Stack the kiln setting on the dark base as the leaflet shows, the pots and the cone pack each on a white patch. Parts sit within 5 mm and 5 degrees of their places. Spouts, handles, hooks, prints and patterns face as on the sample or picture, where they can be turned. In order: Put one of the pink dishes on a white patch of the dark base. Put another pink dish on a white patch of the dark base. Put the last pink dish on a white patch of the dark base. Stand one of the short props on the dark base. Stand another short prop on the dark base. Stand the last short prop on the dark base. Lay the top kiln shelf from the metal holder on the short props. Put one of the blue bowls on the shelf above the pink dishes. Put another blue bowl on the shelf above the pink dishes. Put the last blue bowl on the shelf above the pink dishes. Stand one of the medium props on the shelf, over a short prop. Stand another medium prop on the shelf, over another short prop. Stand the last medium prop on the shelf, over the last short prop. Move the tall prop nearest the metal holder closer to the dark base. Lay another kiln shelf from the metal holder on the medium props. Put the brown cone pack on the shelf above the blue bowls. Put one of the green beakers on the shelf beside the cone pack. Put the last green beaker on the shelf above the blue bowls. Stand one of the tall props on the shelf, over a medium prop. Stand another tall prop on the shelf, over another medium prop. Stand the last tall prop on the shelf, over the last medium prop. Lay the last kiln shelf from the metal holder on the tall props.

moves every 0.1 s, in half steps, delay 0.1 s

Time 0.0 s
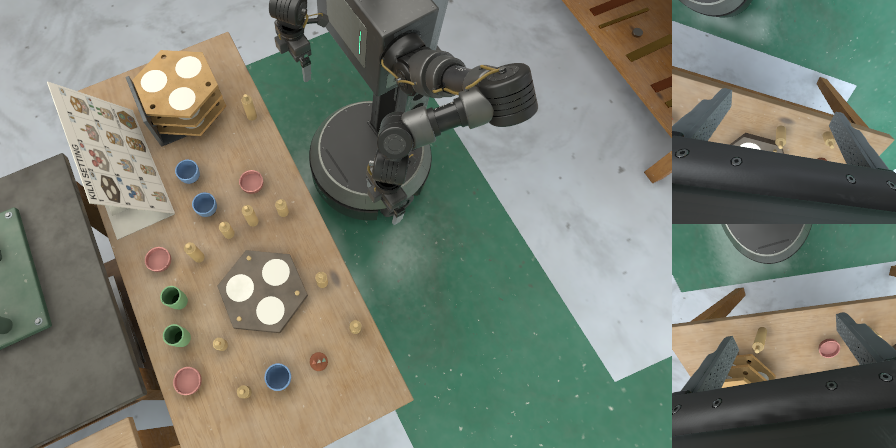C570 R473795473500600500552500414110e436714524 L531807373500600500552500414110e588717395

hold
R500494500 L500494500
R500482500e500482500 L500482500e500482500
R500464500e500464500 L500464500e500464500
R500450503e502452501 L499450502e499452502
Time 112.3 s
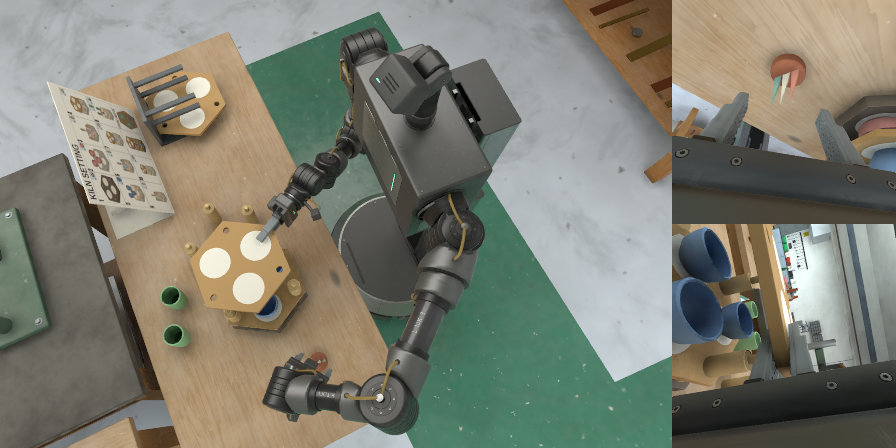C570 R453820348441502419498400498012e522858449 L486851275520591537412500548076e527759250

R528522477
R514522492
R505512499
hold
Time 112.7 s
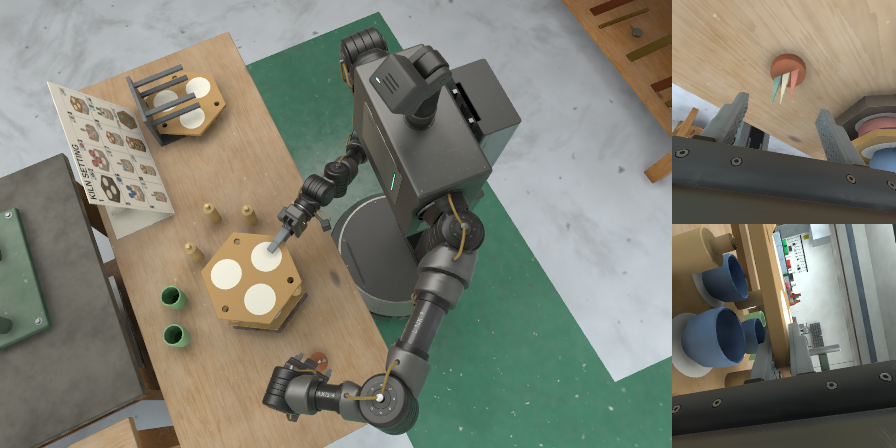C570 R457825345442502419498400499012e526857449 L486851275520591537412500548076e527759250

R502492501
hold
hold
hold
hold
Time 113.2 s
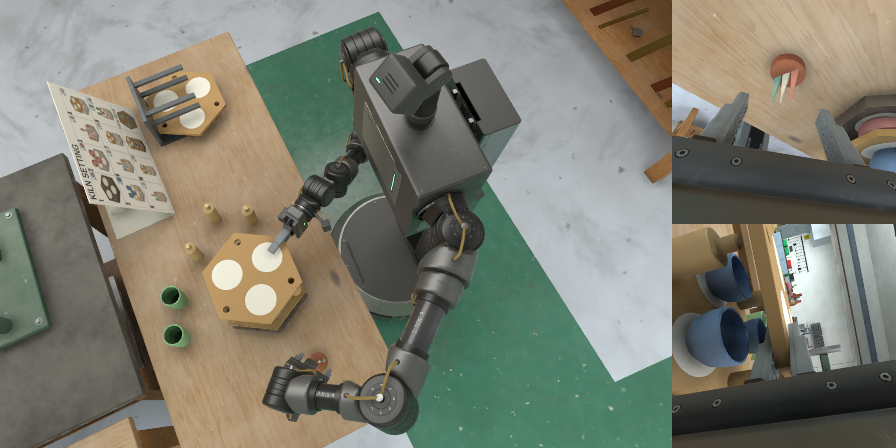C570 R457825345442502419498400499012e526857449 L486851275520591537412500548076e527759250

R501488503
hold
hold
hold
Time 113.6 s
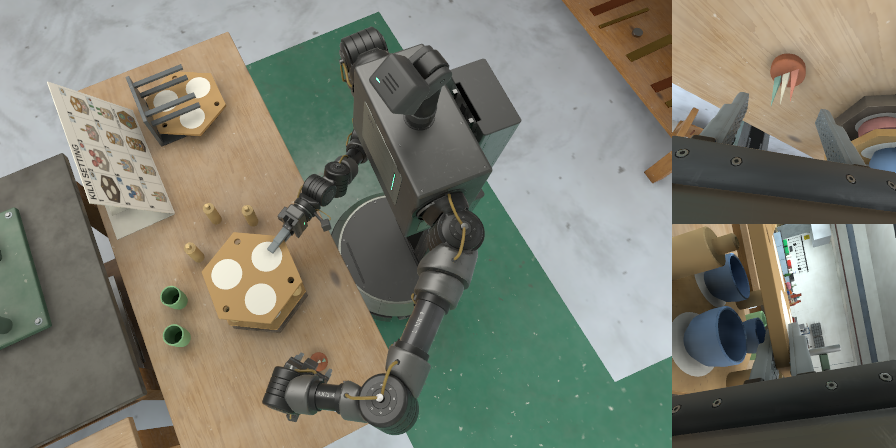C570 R457825345442502419498400499012e526857449 L486851275520591537412500548076e528759250

R503498499 L502510504
R503504499 L504526505
R503512499493500508500 L505546508
R503514499 L506560510
R502518501491500507500 L506566513
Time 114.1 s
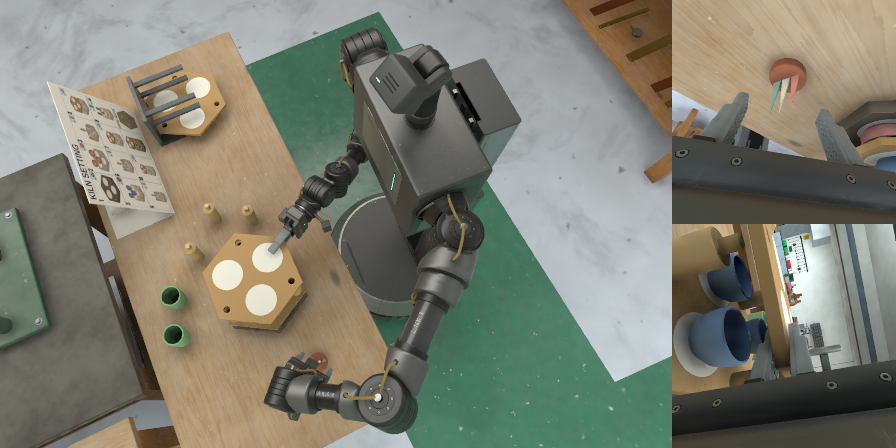C570 R457828344442501419499400499012e527857450 L486857276520591537412500548076e526764250

R502516501 L505562512
R501516503 L504546509
R502514501 L503528506500500500460
R502514501 L502514504500500500460
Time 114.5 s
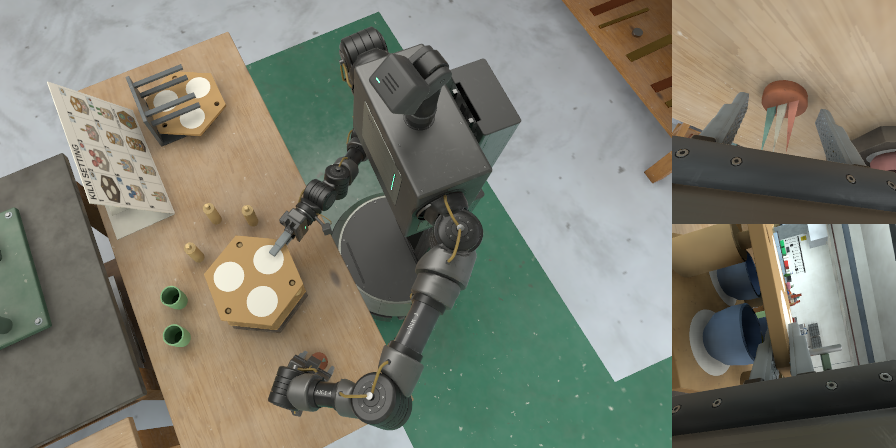C570 R457832344442500419500400500012e527858452 L487869278520590537412500548076e525770251

R502508501 L502504501499500502460
R502502501 L502500501499500502460
R502498501499500502510 L502498501500500500490
R502496501499500502509 L502500501500500500490
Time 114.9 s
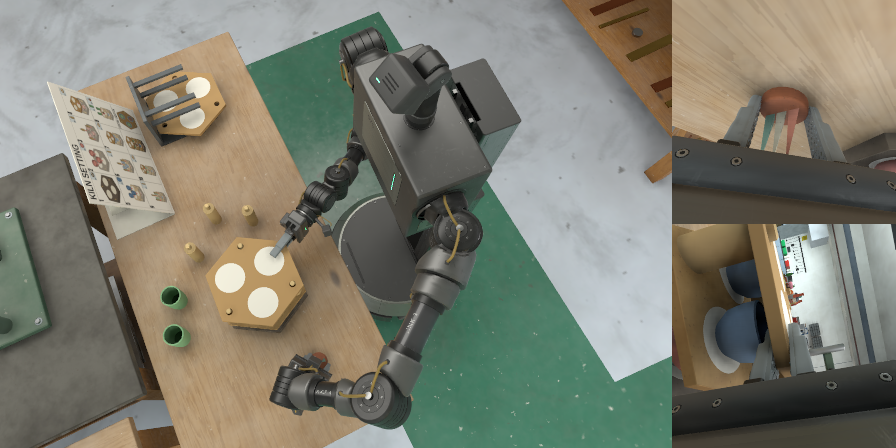C570 R457835344442500419500400500012e527858453 L487870278520591537412500548049e525771251

R500500500 L502500501500500500490
R500502500497500501500
hold
hold
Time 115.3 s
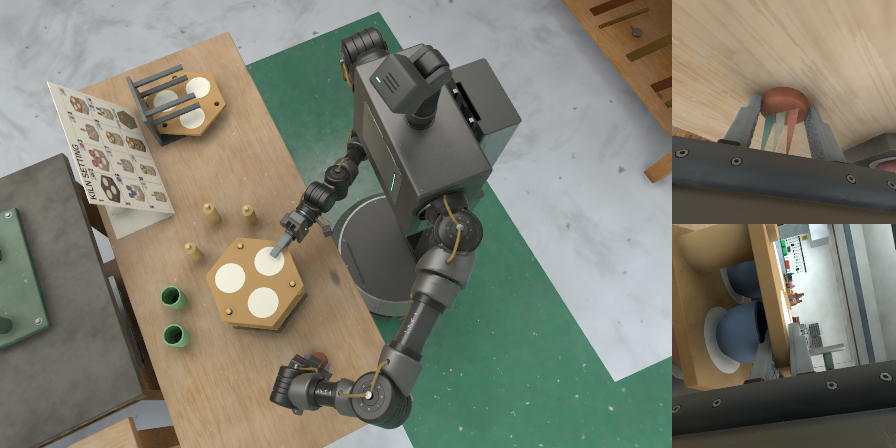C570 R457835344442500419500400500012e527858453 L487870278520591537412500548049e525771251

hold
hold
hold
hold
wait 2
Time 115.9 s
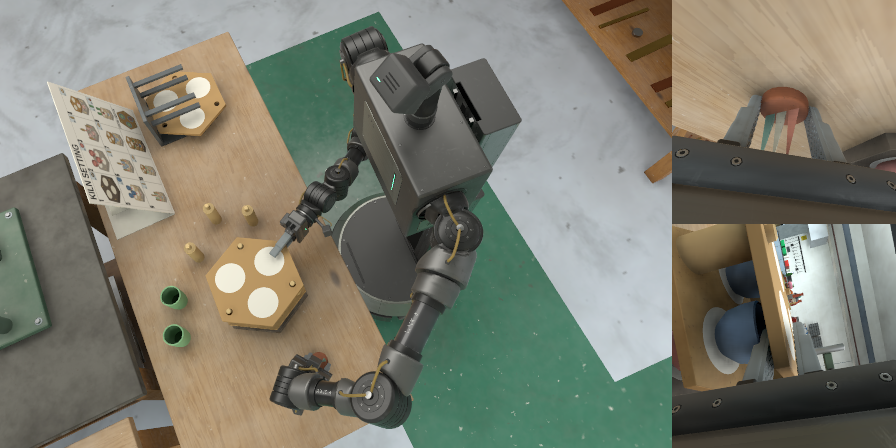C570 R457835344441500419500400500021e527858453 L487870278520591537412500548049e525771251

R500504500
hold
hold
hold
R511500513 L500484500498500499500
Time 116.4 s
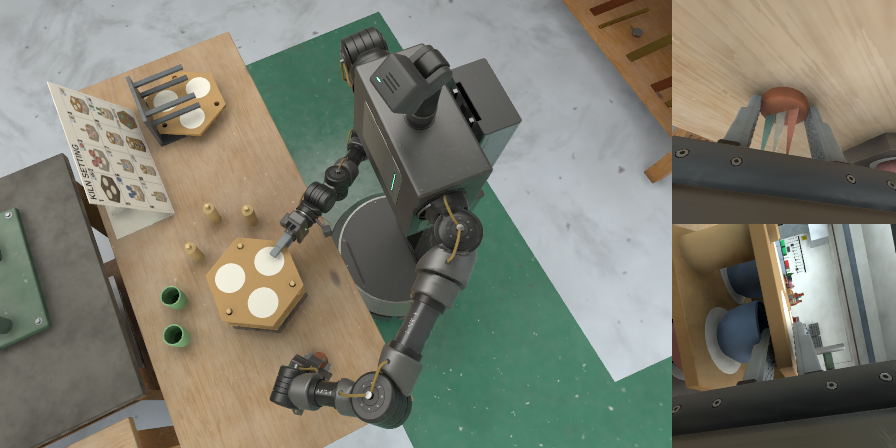C570 R457835344441500419500400500021e527858453 L487870278520591537412500548049e525771251

R520498528 L500464500498498499500
R532496544 L499436502500490500500e522460487
R537496555 L498420503500482500500e531452483
R550494569502500501500 L497414505500472500500
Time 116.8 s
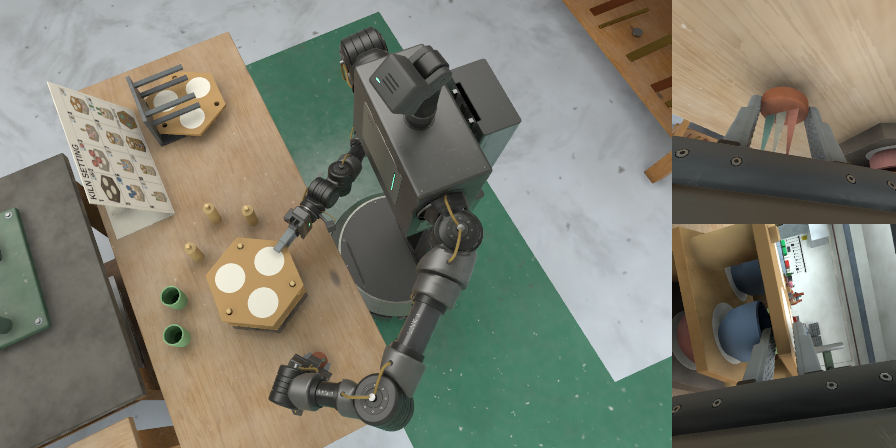C570 R461835350442500419500400500021e533857461 L487862278519591538410500544049e529764249

R557486577505498503500 L495420509500464500500
R544456563514496508500 L490422513500460500500
R519428534522494513500 L486426520500458500500
R473424498529492517500 L483432529500458500500
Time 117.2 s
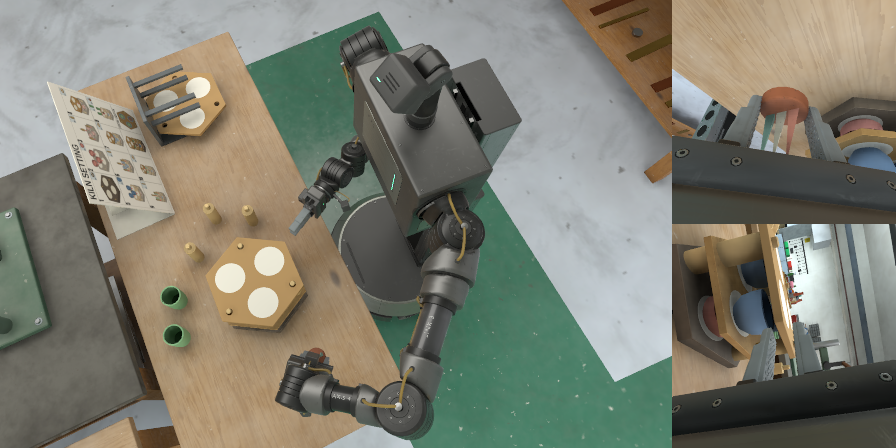C570 R471829364443503418503400494021e539855470 L486845280509591540402500520049e538758246

R436436474533490519500 L479438536503458499500
R411454462534488520500 L473444547503460499500
R404468458534488520500 L468452555500460500500
R402478461533488519500 L466460561500460500500e497486501
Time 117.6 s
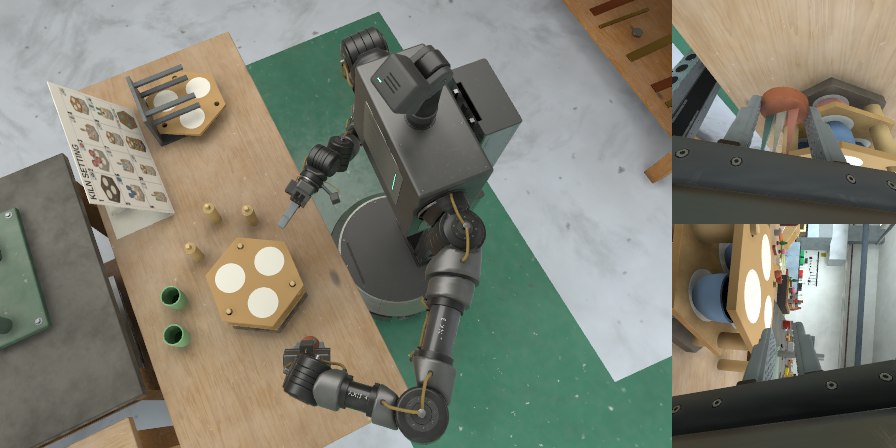C570 R458818358448515416518406472021e508857459 L482833288497591542400500491049e543756244

R402476461533488519540e237418512 L467466564500458500500
R401478460534490520540e253386505 L466470566502458501500
R401480460535490519540e284362489 L466472566502458501500
R401484460535488519540e321356476 L469474565500458500500
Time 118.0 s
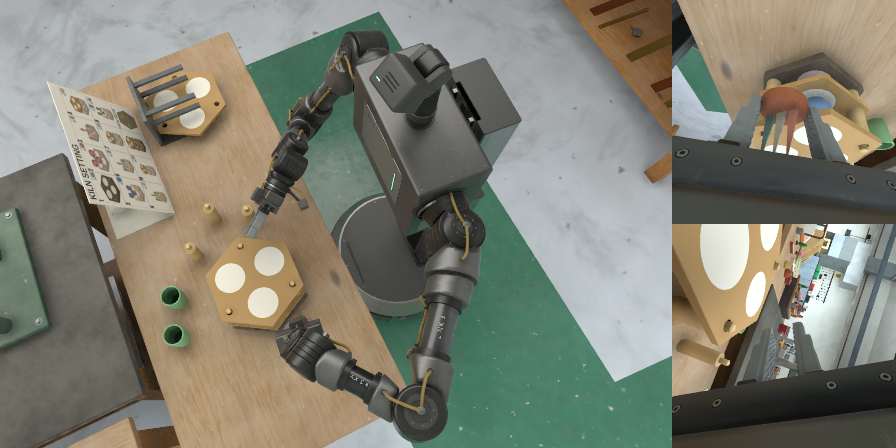C570 R438813350451527417534418453029e460838458 L475826301485591539407500463049e539754246

R401484463534488518540e370366465 L468472562500460500500
R401484463535488516531 L467472564500460500500
R404482462535488519500 L467474564502458501500
R403484459535488519500 L469474565500458500500
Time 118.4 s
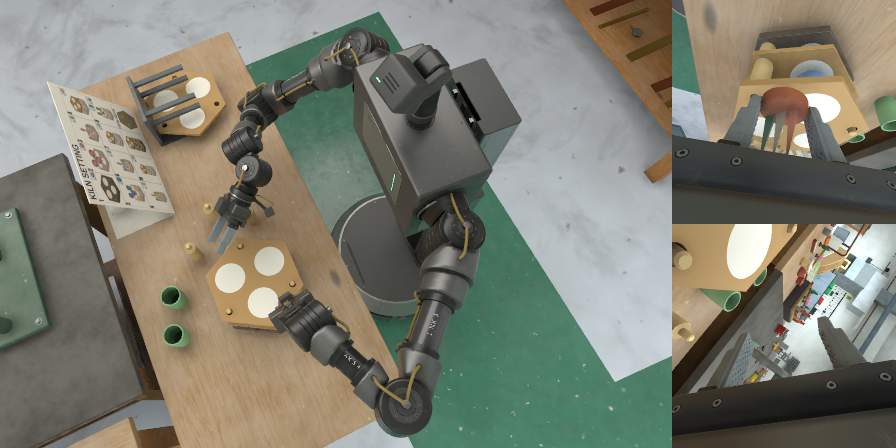C570 R418809343452540422547436439082e439814450 L468821314474591532421500438049e528750250

R404492458535488519500 L470474563500458500500
R406514459534490518500 L469474565500458500500
R413540458533490519500e483446453 L467476564502458501500
R428566460533490519500 L468482567500460500500
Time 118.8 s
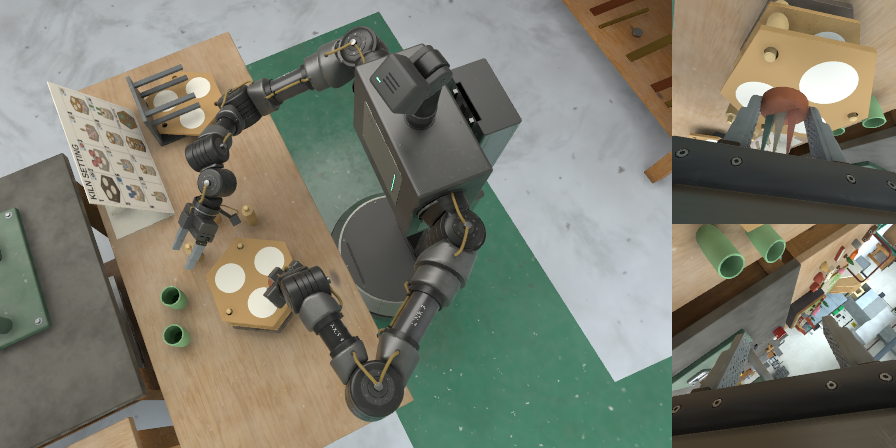C570 R398809334452552429559460430082e433800440 L462816327466591524443500418049e513744260

R445584468534488520500 L469492565500460500500e418462580
R462602470534488520500 L472520560500466500500
R469606475532490521500 L476544549500474500500
R476608474528492516500 L488552528500486500500
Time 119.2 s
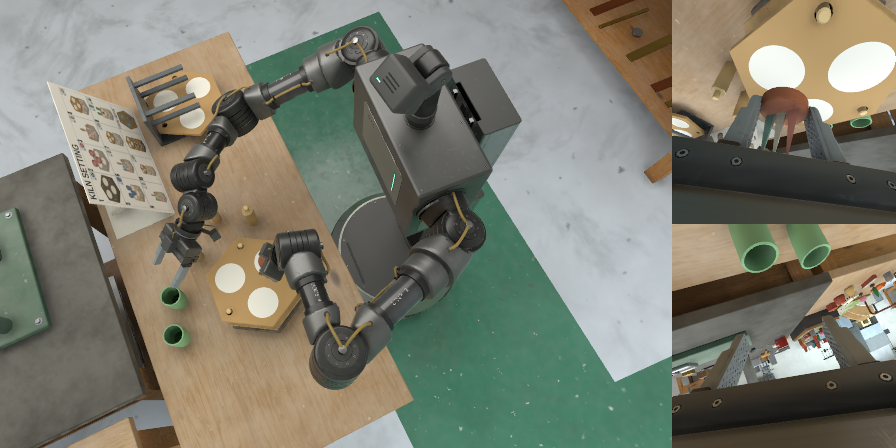C570 R387826328449561439569485429082e434797431 L455817340461591514465500406049e498741275

R480600474522492513500 L495542509
R487580478 L501524498502498501500
R493556484504498505500
R497530494
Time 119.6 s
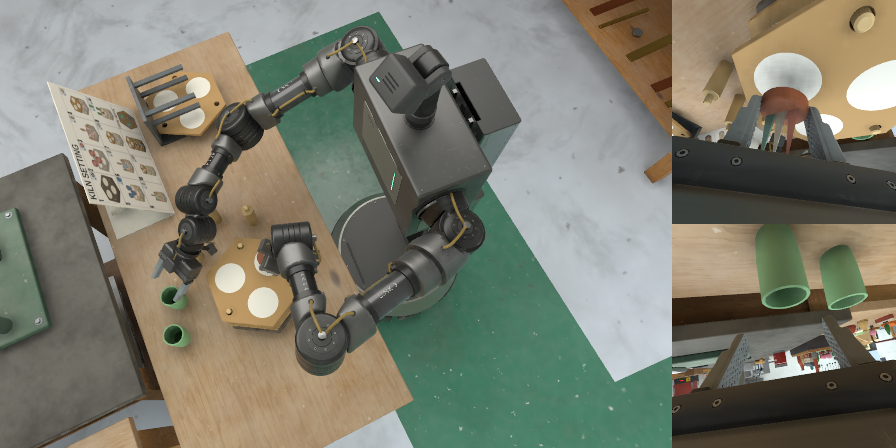C570 R382844323447564445572500431082e438799424 L454824342460591513470500405049e495746276

hold
hold
L500500500
hold
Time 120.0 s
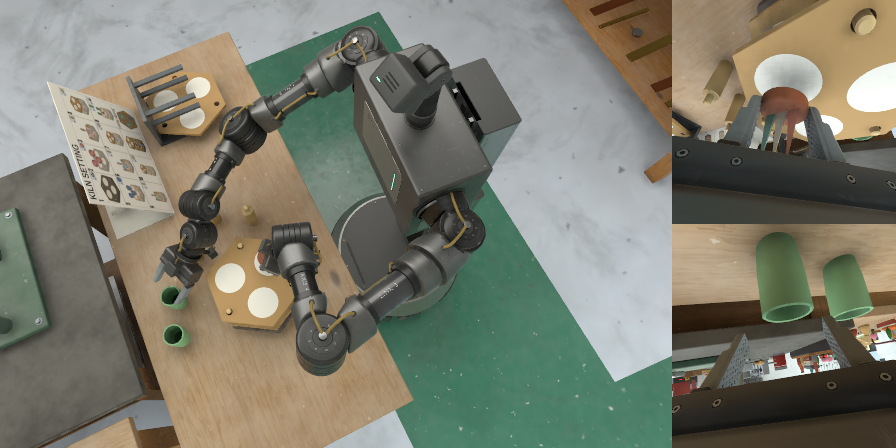C570 R382846323447564445572500431082e438800423 L454824342460591513470500405049e495746276

hold
R506512494e502498492 L502508501500498500500
R507528488 L502520501499496502500
R500548481501500498500 L501528498499494502500
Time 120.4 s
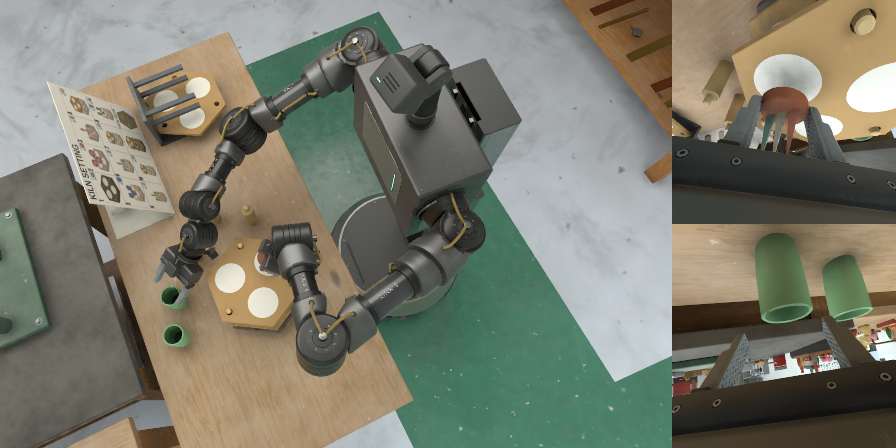C570 R383848322447564445572500431082e439800422 L454825342460591512471500404049e495747277

R492560482 L501532498500494500500
R490550485500500500500 L501524498
R493534491499500502460 L501518498500498500516
R495516497499500502460 L500506500
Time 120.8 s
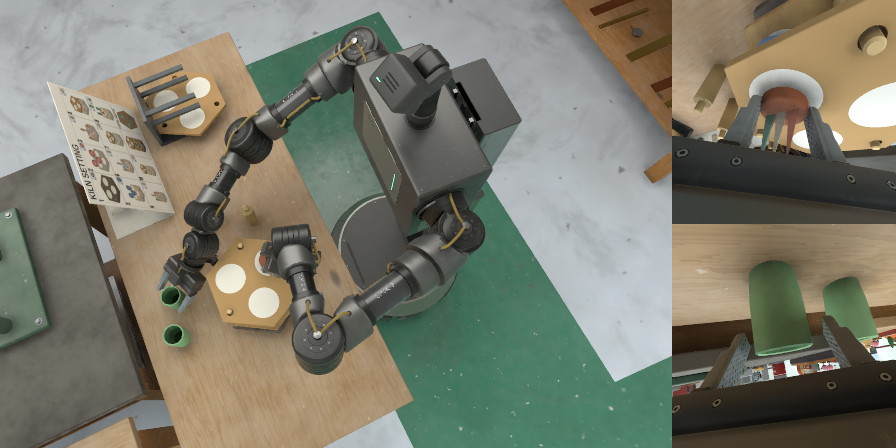C570 R381858319447565445572500431082e443802415 L454831342459591511474500404049e493751277

R501506498500500500460
R499502502500500500460
R500500500500500500490
R498500499500500500490
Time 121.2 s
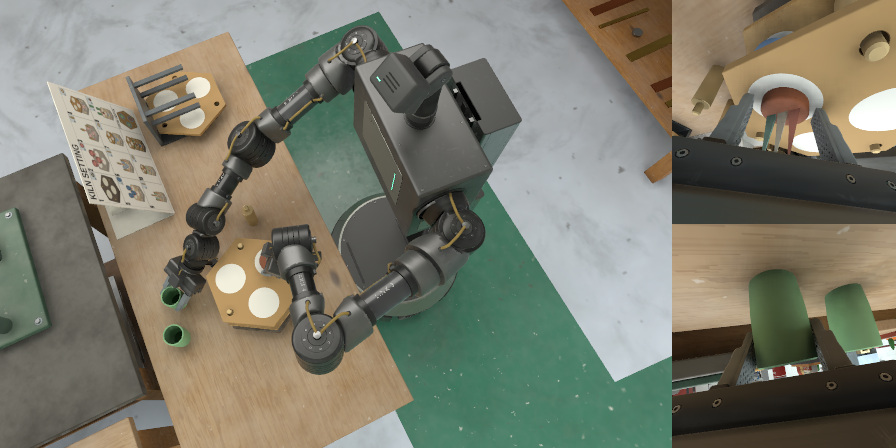C570 R381859318447564444572500431056e444802414 L454832342459591511474500403065e493752277

R498500499500500500490
hold
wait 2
L500484500
L500464500
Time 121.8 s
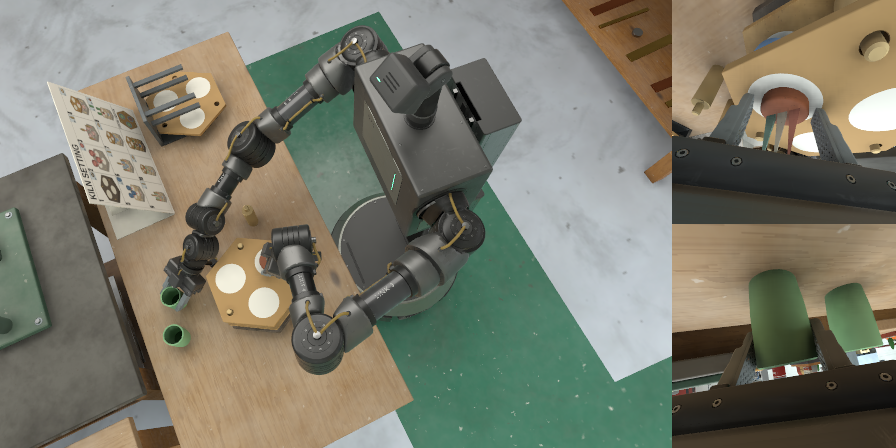C570 R381859318447564444572499431056e444802414 L454831342459591511474500403065e493751277

L500436500
L500418500e517428503
L496398500e525416501
L491394492501500503500e534418497
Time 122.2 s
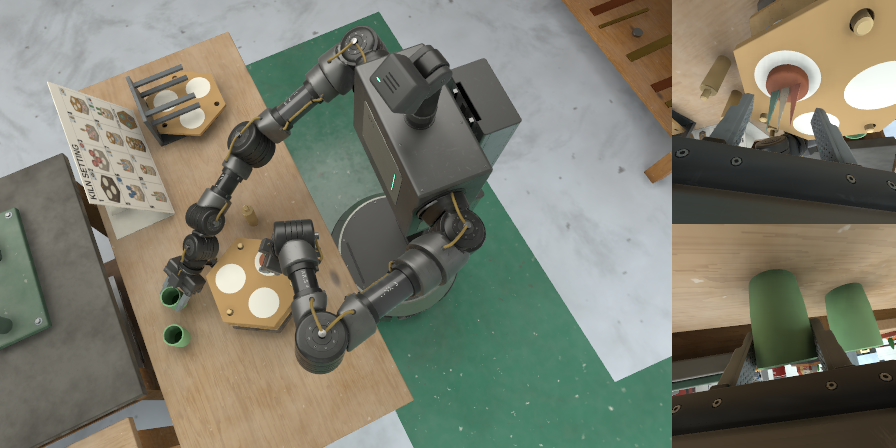C570 R381859318447564444572499431056e444802414 L454818342459591511474500403065e497738277

L474402473e541442482
L457424451501500503500e540470472
R500500500 L439464434e531502467
L429498423501498503500e521522468
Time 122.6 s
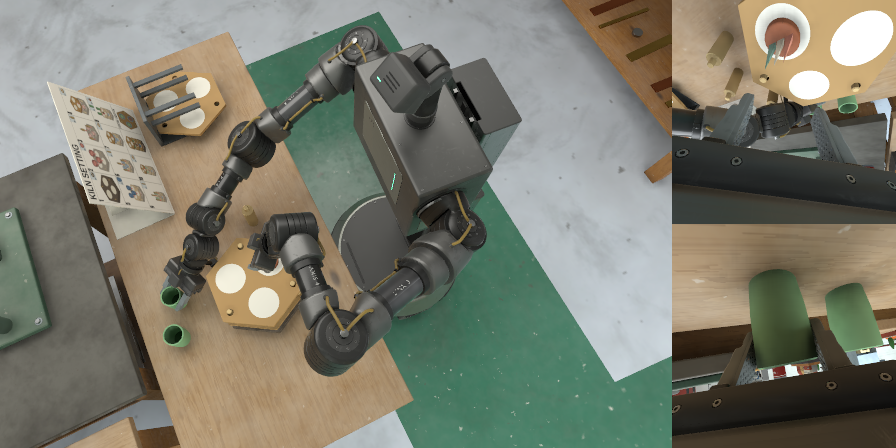C570 R381859318447564444572500431056e444802414 L448800335457590511474500403065e504730273

L425524419501498503500
R500498500 L427534420501498503500
R500484500 L428538421501498503500
R500464500 L427536420500498504500
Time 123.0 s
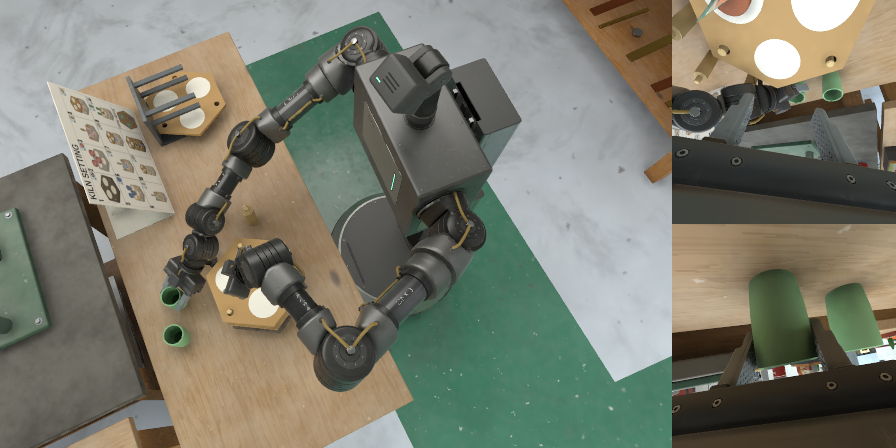C570 R381859318447564444572500431056e444802414 L433804319456589511475500403065e506738268

R500430500500496500500 L427538420500500504500
R504406498500490500500e469454521 L427538422500500504500e491532499
R504386498500482500500 L427538422500498504500e484528507
R504380498500478500500 L427536422500498504500e477524515
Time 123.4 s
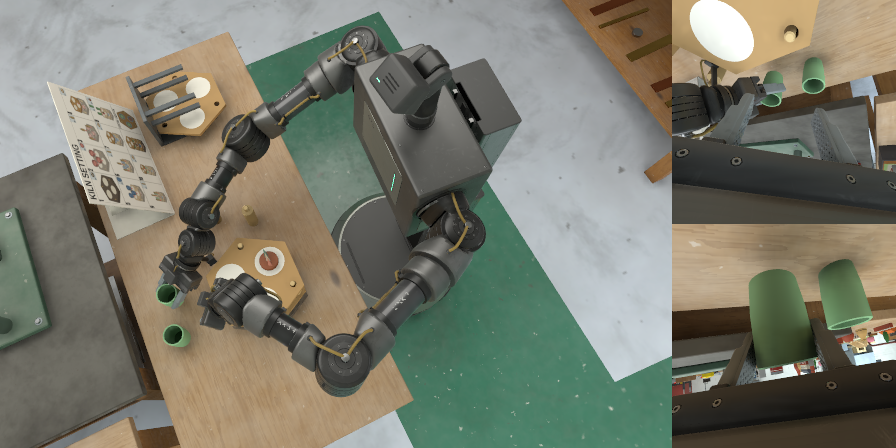C570 R381845318450564442575500434056e438794419 L418811303454588512475500403065e504745267

R508378498500476500500 L427538422500498504500
R519378500500474500500 L426536424
R544390505501474498500 L431536427501498503500
R568406510501476498500 L436530435
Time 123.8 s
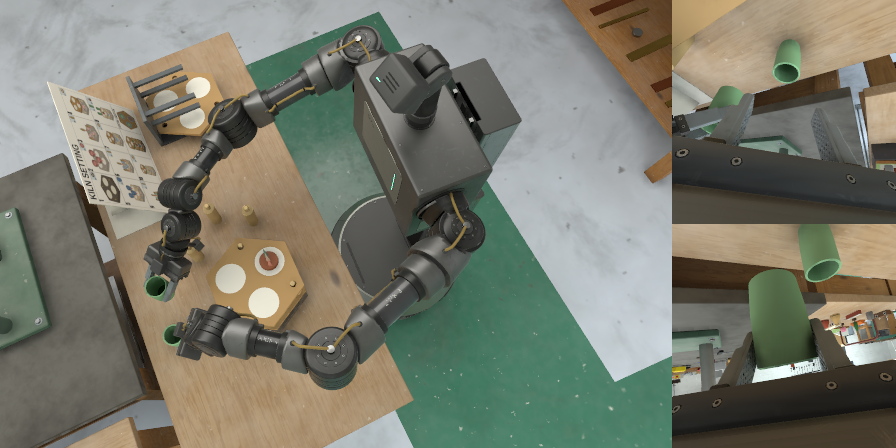C570 R384821318460564435585500448056e433782423 L404819287453587512476500403065e497751273

R598434516500476500500 L452524451
R613458520500474500500e486502543 L466516466498500503500
R623480524500474500500e489512542 L484510484
R624490522500474500500 L494502494
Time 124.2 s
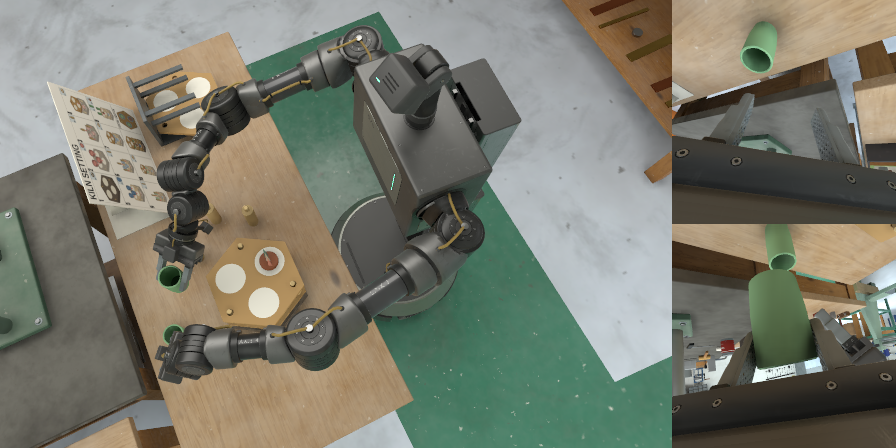C570 R403808321471564429593500463056e430781430 L395823277452587512476500403065e490755281

R618504521501478498500
R605514518501484498500
R572526515501490498500
R538532506
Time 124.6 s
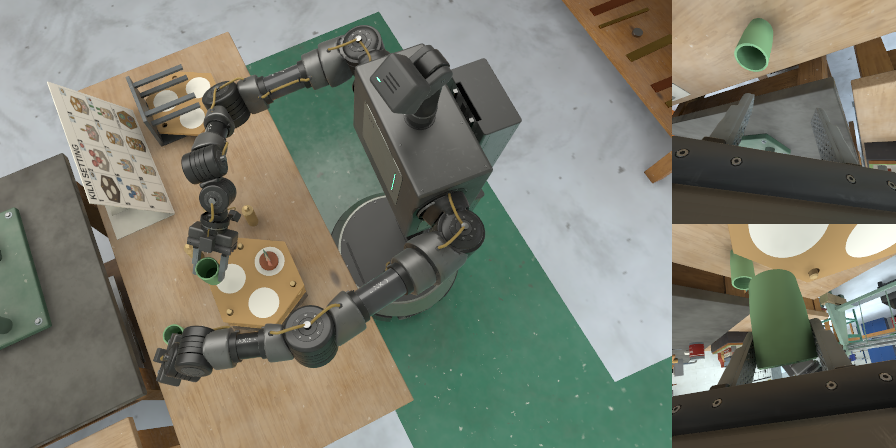C570 R425810325480564426597501475056e430787434 L395823277451587512476500403065e490755281

R512524503
hold
L500500500
hold
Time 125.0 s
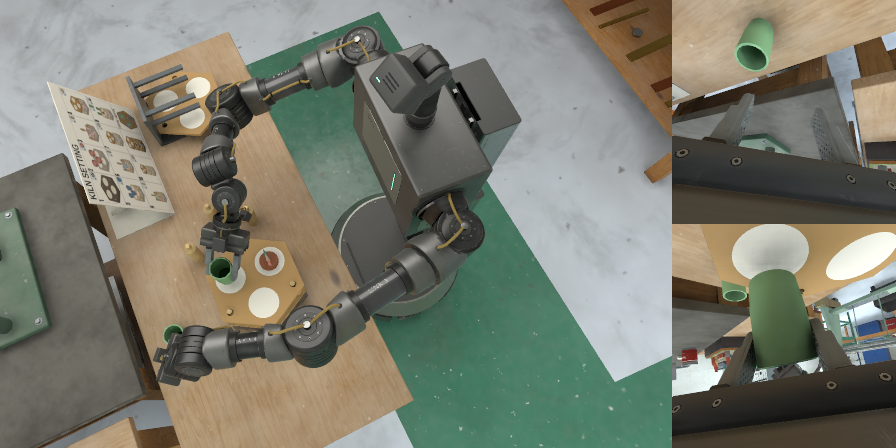C570 R428814326482565426597500476056e431789434 L394823277451587512476500403065e490755281

hold
R503508499
R504520500
R504530500497500501500
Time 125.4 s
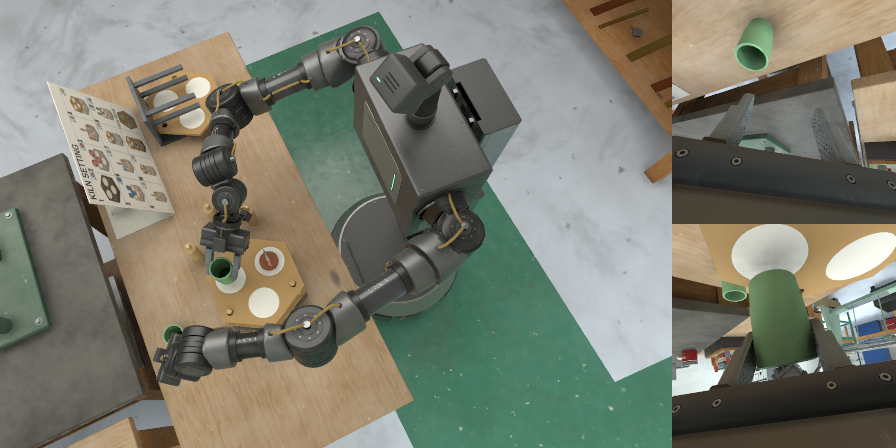C570 R428815326482565426597500476056e431791434 L394823277451587512476500403065e490755281

R503530502
R502526501
R500516500500500500515
R500508500
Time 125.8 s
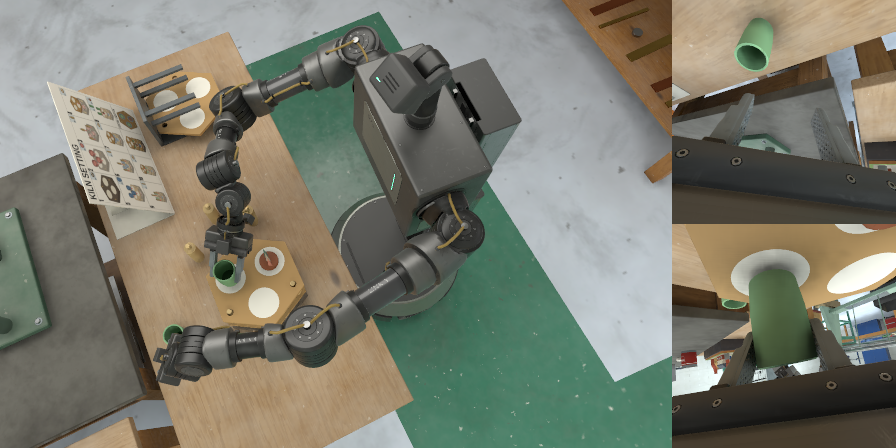C570 R429820326482564425597500476056e432795436 L394823277451587512476500403065e490755281

hold
hold
hold
hold
R500484500 L498512508502500501517
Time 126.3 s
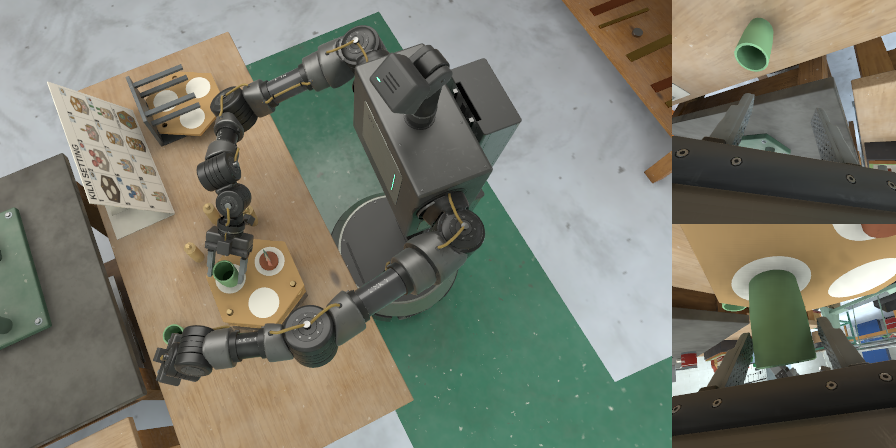C570 R429821326482564425597500476071e432795436 L394823277451587512476500403065e490755281

R499464502 L493528519502500504500
R498436503501504498500 L489554535502500508500
R490422513504508498500 L483572548504500514500
R470426536506516497500e476414509 L481582556504500516500
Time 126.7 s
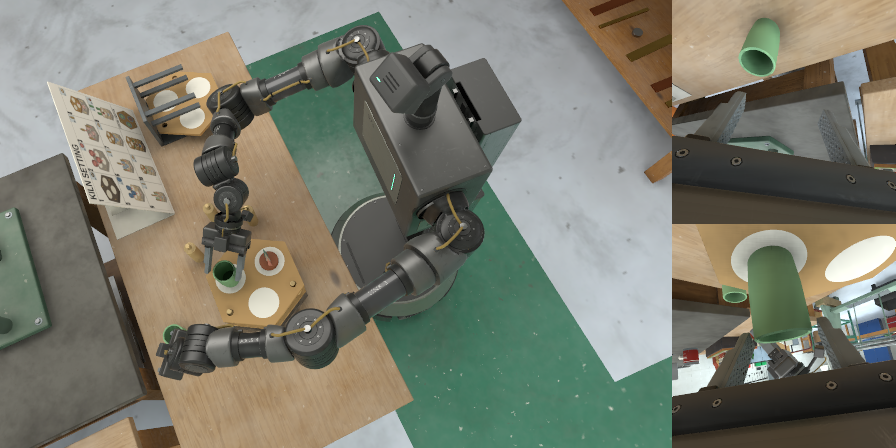C570 R428810327480565426596499474071e430787434 L392833284447584513476500403082e490763280

R448452560509524496487e474404533 L480580553504500516500
R433494579510530494500e477422554 L485562542503500511500
R429530586511530493500e483456564 L489542531
R430552584511528493500 L494516515
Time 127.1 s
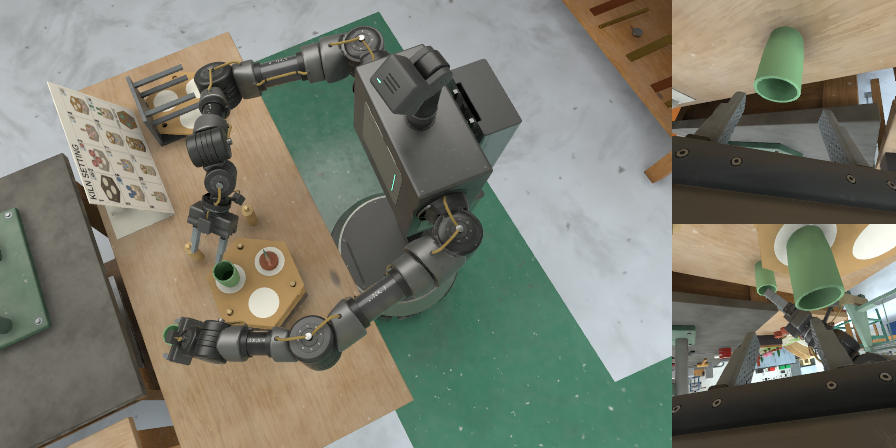C570 R416807341470570436590498456058e426772444 L389846292441579515476501403082e490773281

R433562579510528494500
R436574569512530495500
R440582558512530495500 L501500498
R451588536510526494500
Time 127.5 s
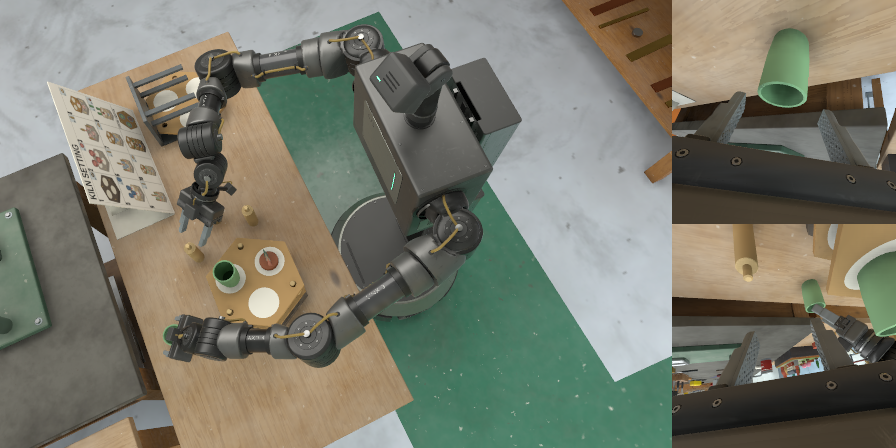C570 R402821355461576448579499439058e425777451 L389847293441579515476501403082e490774281

R463590520508522495500
R476572505505514499500
R488548497
R496522495
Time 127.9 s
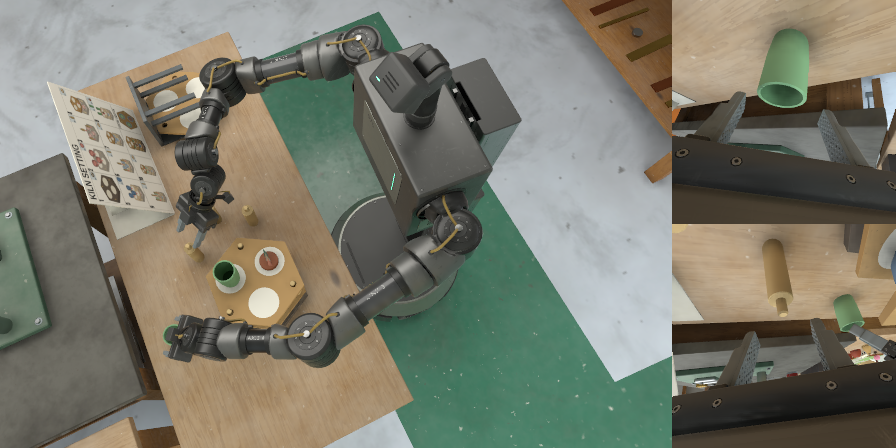C570 R397836357457579456572500431058e427785450 L389847293441579515476501403082e490774281

hold
hold
hold
L494512506
L488528509499500502500
